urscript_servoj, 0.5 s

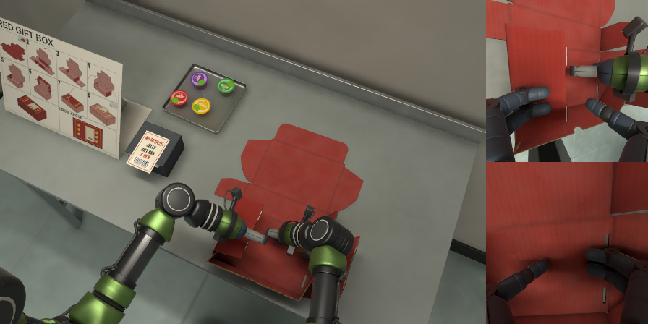R joints -13 5 76 41 -73 90, 487 -57 4, 7 1 -100, 3 -100 -1, 49, tips 0 -34 130, 12 32 131, -12 33 131. L joints -4 -10 101 63 -79 81, 441 46 105, 24 -39 -89, -7 -92 38, 47, tips 0 34 129, 12 -31 130, -12 -28 129. Torso joints 763. Base. Camera 145 -101 1147, 40 21 -89, 42 -91 -2
servoj([-0.2247, 0.0940, 1.3225, 0.7164, -1.2749, 1.5697]) # right
rq_move(156) # right
set_thumb([0.000, -0.034, 0.130]) # right
set_index([0.012, 0.032, 0.131]) # right
set_middle([-0.012, 0.033, 0.131]) # right
servoj([-0.0752, -0.1725, 1.7560, 1.1066, -1.3731, 1.4090]) # left
rq_move(161) # left
set_thumb([0.000, 0.034, 0.129]) # left
set_index([0.012, -0.031, 0.130]) # left
set_middle([-0.012, -0.028, 0.129]) # left
set_torso([0.763])
set_base([0.000, 0.000, 0.0000])

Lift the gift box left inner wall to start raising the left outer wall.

servoj([-0.2280, 0.0977, 1.2889, 0.7132, -1.2506, 1.5528]) # right
rq_move(132) # right
set_thumb([0.000, -0.041, 0.132]) # right
set_middle([-0.012, 0.042, 0.135]) # right
servoj([-0.0238, -0.1332, 1.9358, 0.9209, -1.5376, 1.6123]) # left
rq_move(157) # left
set_thumb([0.000, 0.034, 0.130]) # left
set_middle([-0.012, -0.032, 0.132]) # left
set_torso([0.762])
set_base([0.000, 0.000, -0.0002])
